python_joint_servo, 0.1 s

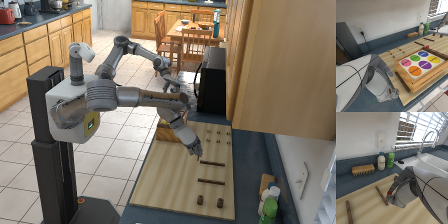R joints 122 63 -116 100 -104 64 -52, 690 -229 153, 35 24 -90, 57 -82 1, 2, tips 16 38 134, 18 63 135, 7 48 68, -11 47 60. L joints 55 112 -59 119 -56 38 -168, 480 327 138, -7 -41 -91, -99 17 0, 24, tips 14 -23 134, 16 -79 136, 7 -47 80, -11 -43 72. Torso joints 645. Base. Camera 706 -1369 907, -12 89 -45, 98 16 6
right.servo_j([2.131, 1.098, -2.020, 1.743, -1.813, 1.124, -0.913])
right.gripper.move(0.002)
right.move_thumb(0.016, 0.038, 0.134)
right.move_index(0.018, 0.063, 0.135)
right.move_middle(0.007, 0.048, 0.068)
right.move_ring(-0.011, 0.047, 0.060)
left.servo_j([0.966, 1.950, -1.025, 2.073, -0.984, 0.658, -2.936])
left.gripper.move(0.024)
left.move_thumb(0.014, -0.023, 0.134)
left.move_index(0.016, -0.079, 0.136)
left.move_middle(0.007, -0.047, 0.080)
left.move_ring(-0.011, -0.043, 0.072)
torso.move(0.645)
base.move(0.000, 0.000, 0.000)

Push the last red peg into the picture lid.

right.servo_j([2.171, 1.040, -1.985, 1.825, -1.789, 1.202, -0.803])
right.gripper.move(0.000)
right.move_thumb(0.018, 0.055, 0.129)
right.move_index(0.020, 0.047, 0.129)
left.move_index(0.016, -0.079, 0.135)
left.move_middle(0.006, -0.047, 0.080)
